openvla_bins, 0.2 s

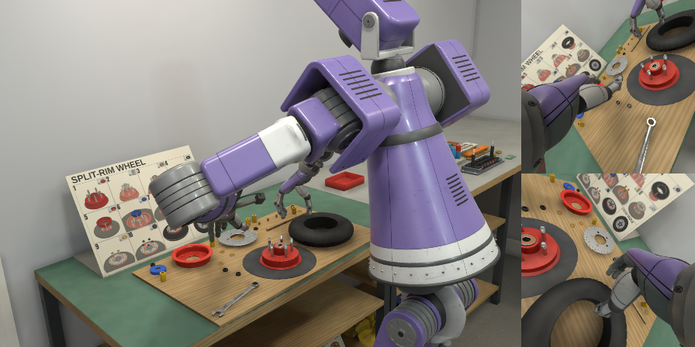R 108 122 1640, 18 95 27, -94 10 31, 65, tips 15 6 124, 21 87 125, 4 87 125, -12 88 121. L -82 185 1341, 5 95 31, 24 29 -93, 36, tips 71 -82 87, 21 -136 104, 4 -129 120, -16 -106 121. Base. Camera 709, -5 -95 -31

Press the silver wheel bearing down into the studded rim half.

128 128 128 128 128 128 174 128 128 128 128 128 128 128 128 128 128 128 128 128 128 128 128 128 128 72 128 128 128 130 128 129 128 128 128 129 134 133 128 128 128
